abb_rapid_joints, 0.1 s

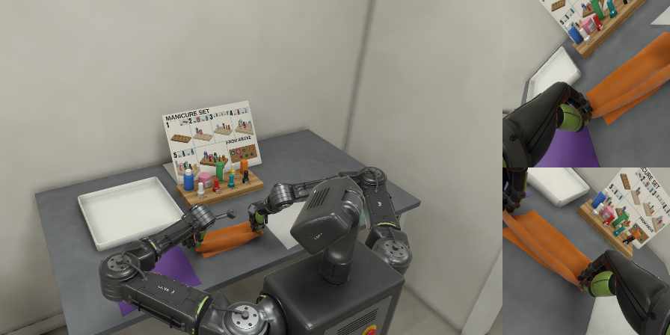R joints 99 39 -99 113 60 -74 77, 501 -109 48, -1 0 -100, 100 6 -1, 0, tips 15 41 125, 23 51 126, 3 50 125, -13 47 122, -28 49 110. L joints 94 39 -93 108 58 -72 68, 528 108 46, 1 0 -100, -99 12 -1, 0, tips 15 -44 122, 21 -56 125, 4 -52 123, -12 -50 122, -28 -53 109. Torso joints 275. Base. Camera -419 518 967, 72 -46 -51, -52 -86 5
T_ROB_R: MoveAbsJ [99.1,39.1,-98.6,113.4,60.0,-74.0,77.0], vmax, fine, tool0;
T_ROB_R: g_MoveTo 0.0;
T_ROB_R: Set_thumb [14.7,41.2,124.9];
T_ROB_R: Set_index [23.5,51.2,125.9];
T_ROB_R: Set_middle [3.3,50.0,125.4];
T_ROB_R: Set_ring [-12.9,47.4,121.9];
T_ROB_R: Set_little [-28.1,49.0,109.6];
T_ROB_L: MoveAbsJ [93.8,38.7,-93.3,108.0,57.9,-72.2,68.4], vmax, fine, tool0;
T_ROB_L: g_MoveTo 0.0;
T_ROB_L: Set_thumb [14.6,-44.1,122.0];
T_ROB_L: Set_index [20.7,-55.8,125.4];
T_ROB_L: Set_middle [4.0,-52.4,123.4];
T_ROB_L: Set_ring [-12.4,-49.9,121.9];
T_ROB_L: Set_little [-27.7,-52.5,109.3];
Set_torso [275.3];
Set_base [0.0,0.0,0.0];

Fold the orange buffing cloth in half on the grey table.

T_ROB_R: MoveAbsJ [100.5,38.9,-98.0,110.0,62.7,-72.9,73.0], vmax, fine, tool0;
T_ROB_R: Set_thumb [17.3,63.2,115.5];
T_ROB_R: Set_index [20.0,37.6,119.9];
T_ROB_R: Set_middle [4.2,44.6,122.8];
T_ROB_R: Set_little [-27.9,49.8,109.5];
T_ROB_L: MoveAbsJ [95.3,37.3,-92.4,105.7,59.9,-73.4,67.7], vmax, fine, tool0;
T_ROB_L: Set_thumb [17.4,-56.6,116.7];
T_ROB_L: Set_index [20.3,-45.1,121.3];
T_ROB_L: Set_middle [4.1,-51.7,123.2];
T_ROB_L: Set_ring [-12.5,-49.9,121.9];
Set_base [-0.1,0.0,0.0];
